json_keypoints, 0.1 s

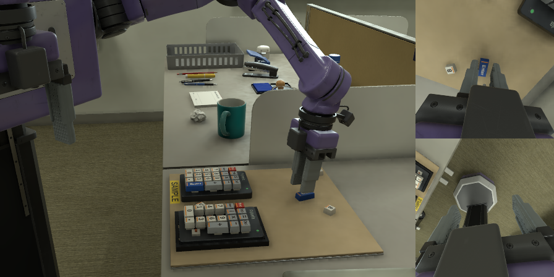R 386 -175 271, 0 0 -100, 0 -100 0, 94. L 535 305 45, -7 -10 -99, -83 56 0, 25. Base. Camera 794 -404 466, -52 75 -40, 82 57 -1
{"right": {"points": [386.3, -174.8, 390.7, 386.4, -117.6, 270.7, 386.5, -231.6, 270.6]}, "left": {"points": [542.7, 317.0, 164.5, 516.1, 317.4, 45.4, 553.0, 292.3, 45.4]}, "base": [0.0, 0.0, 0.000]}

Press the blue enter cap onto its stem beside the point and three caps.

{"right": {"points": [386.4, -174.8, 390.5, 386.4, -117.7, 270.6, 386.6, -231.7, 270.4]}, "left": {"points": [544.8, 319.5, 151.0, 518.3, 320.0, 31.8, 555.2, 294.9, 31.9]}, "base": [0.2, 0.0, 0.000]}
